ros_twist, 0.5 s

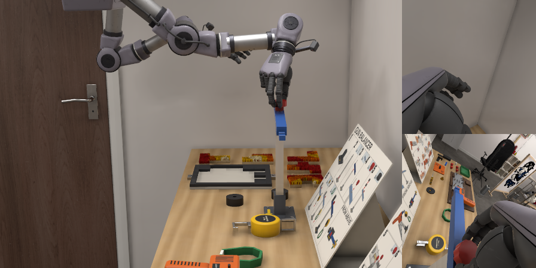R 571 -291 342, 0 1 -100, -42 -91 0, 32, tips 15 23 124, 22 68 125, 5 70 125, -12 43 56, -28 40 50. L 465 261 414, 81 -13 -58, -31 -93 -22, 96, tips 15 12 123, 26 -105 124, 5 -106 125, -16 -106 122, -40 -102 103. Base. Camera 479 -2003 650, -8 97 -23, 100 7 -3

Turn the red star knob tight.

right_twist: {linear: {x: 0.002, y: 0.001, z: 0.000}, angular: {x: 0.00, y: 0.00, z: 0.62}}
right_gripper: {position: 0.034}
right_thumb: {thumb_x: -0.006, thumb_y: -0.045, thumb_z: 0.011}
right_index: {index_x: 0.002, index_y: 0.022, index_z: 0.004}
right_middle: {middle_x: 0.000, middle_y: 0.025, middle_z: 0.007}
right_ring: {ring_x: 0.000, ring_y: 0.000, ring_z: 0.000}
right_little: {little_x: 0.000, little_y: 0.000, little_z: 0.000}
left_twist: {linear: {x: 0.000, y: 0.000, z: 0.000}, angular: {x: 0.00, y: 0.00, z: 0.00}}
left_gripper: {position: 0.096}
left_thumb: {thumb_x: 0.000, thumb_y: 0.000, thumb_z: 0.000}
left_index: {index_x: 0.000, index_y: 0.000, index_z: 0.000}
left_middle: {middle_x: 0.000, middle_y: 0.000, middle_z: 0.000}
left_ring: {ring_x: 0.000, ring_y: 0.000, ring_z: 0.000}
left_little: {little_x: 0.000, little_y: 0.000, little_z: 0.000}
cmd_vel: {linear: {x: 0.000, y: 0.000}, angular: {z: 0.000}}
